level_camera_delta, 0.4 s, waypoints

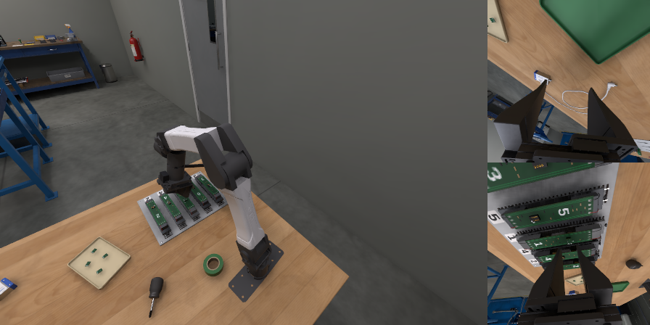R -222 574 524, -21 97 -16, 65 1 -76, 27. L -587 521 33, -22 91 34, -33 26 -91, 75. Camera 1507, 0 63 78, 100 0 0

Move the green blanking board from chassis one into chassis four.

R496520497500502499496 L500500500
